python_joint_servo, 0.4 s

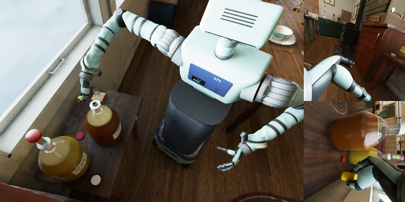R joints -24 92 13 102 120 -17 -78, 479 -522 764, 48 -36 -80, 60 80 0, 16, tips 13 25 104, 18 54 106, 3 53 104. L joints -40 43 -9 132 47 -2 48, 271 234 676, 34 -78 -53, -91 -42 3, 81, tips 13 10 103, 18 -89 104, 3 -89 105. Torso joints 129. Base. Camera 680 62 1485, -49 -31 -82, -59 80 5
right.servo_j([-0.420, 1.607, 0.227, 1.784, 2.096, -0.297, -1.365])
right.gripper.move(0.016)
right.move_thumb(0.013, 0.025, 0.104)
right.move_index(0.018, 0.054, 0.106)
right.move_middle(0.003, 0.053, 0.104)
left.servo_j([-0.690, 0.745, -0.158, 2.303, 0.818, -0.042, 0.831])
left.gripper.move(0.081)
left.move_thumb(0.013, 0.010, 0.103)
left.move_index(0.018, -0.089, 0.104)
left.move_middle(0.003, -0.089, 0.105)
torso.move(0.129)
base.move(0.000, 0.000, 0.000)

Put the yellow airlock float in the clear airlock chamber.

right.servo_j([-0.674, 1.267, 0.581, 1.893, 2.152, -0.599, -1.540])
right.gripper.move(0.002)
right.move_thumb(0.014, 0.032, 0.102)
right.move_index(0.017, 0.049, 0.104)
right.move_middle(0.003, 0.052, 0.104)
left.servo_j([-0.689, 0.743, -0.157, 2.303, 0.819, -0.047, 0.833])
